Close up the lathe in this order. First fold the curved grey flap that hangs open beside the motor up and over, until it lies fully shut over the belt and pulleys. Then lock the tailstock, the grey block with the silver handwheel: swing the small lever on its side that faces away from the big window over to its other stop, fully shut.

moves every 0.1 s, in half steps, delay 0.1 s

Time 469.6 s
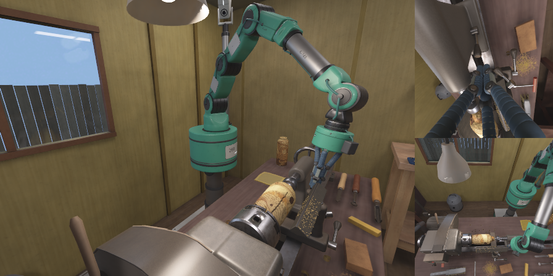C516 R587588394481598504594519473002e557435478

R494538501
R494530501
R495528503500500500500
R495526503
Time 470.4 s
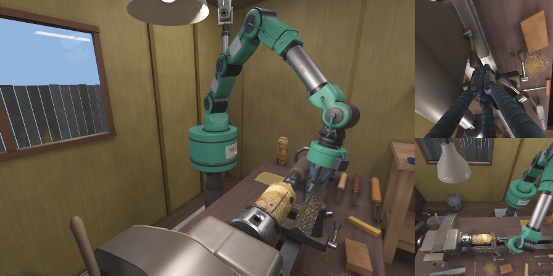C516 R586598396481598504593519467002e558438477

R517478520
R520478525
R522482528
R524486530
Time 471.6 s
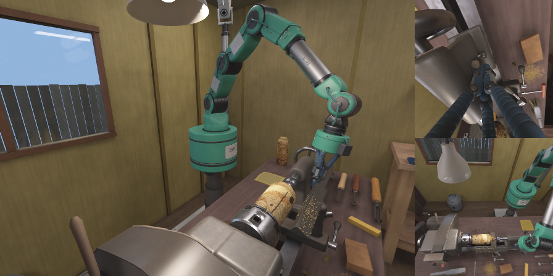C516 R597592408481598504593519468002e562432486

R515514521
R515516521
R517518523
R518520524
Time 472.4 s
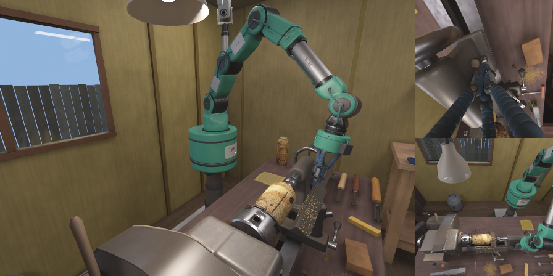C516 R598593411480598503593520468002e564432487

R496480486
R496454479
R504424481
R510406482
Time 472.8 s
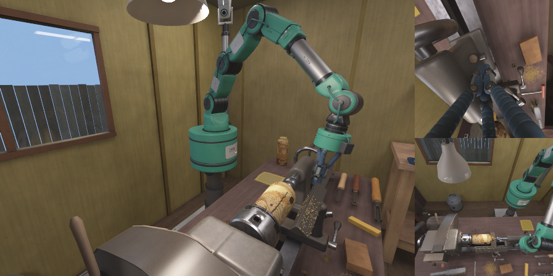C516 R598587408482598504593519467002e561430488

R513394483
R513390483501500502540
R511388488500500500540
R506390499501500502540
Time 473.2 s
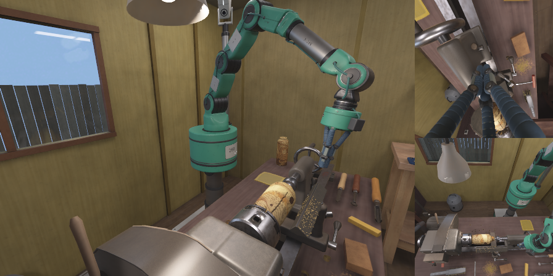C516 R601565404482598504593519467002e558422494

R500394504501500502540
R501406506501500502540
R500428504500500500540
R500448504500500500540
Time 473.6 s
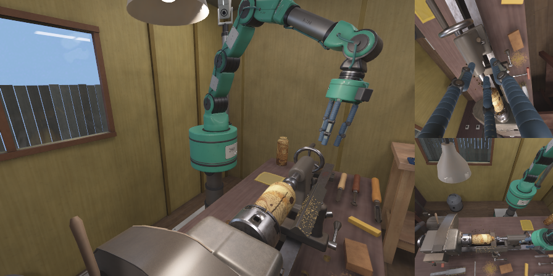C516 R601545405481598504593519468042e554416501

R498474504503500501540
R500492500503500501540
R499502498500500500540
R500500500500500500540
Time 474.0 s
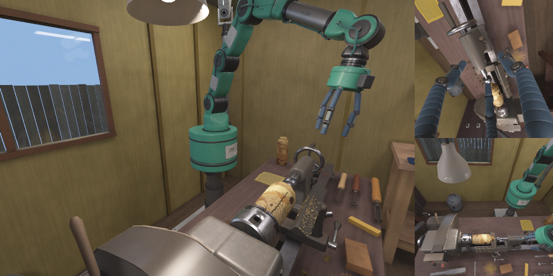C516 R601540405481598504593519468087e553415501

R498500501500500500532
R500500500
hold
hold
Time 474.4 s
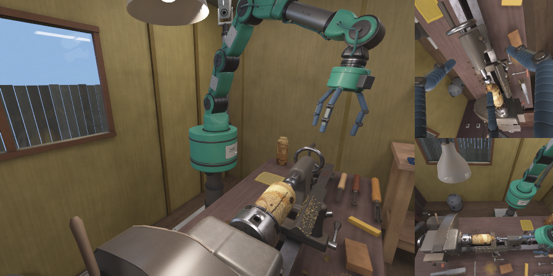C516 R601540405481598504593519468128e553415501

hold
hold
hold
hold
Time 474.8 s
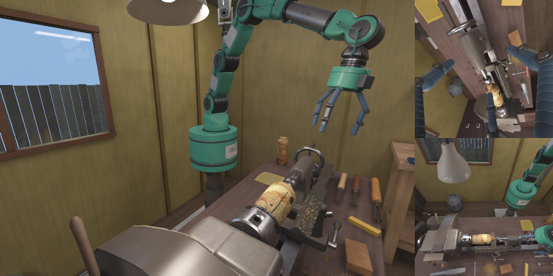C516 R601540405481598504593519468128e553415501

hold
hold
hold
hold
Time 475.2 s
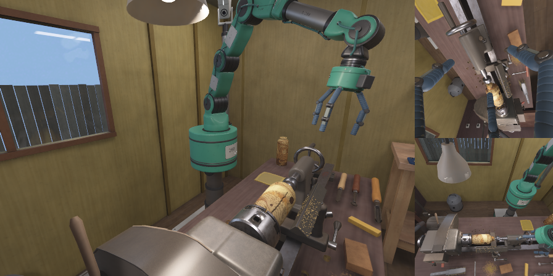C516 R601540405481598504593519468128e553415501

done
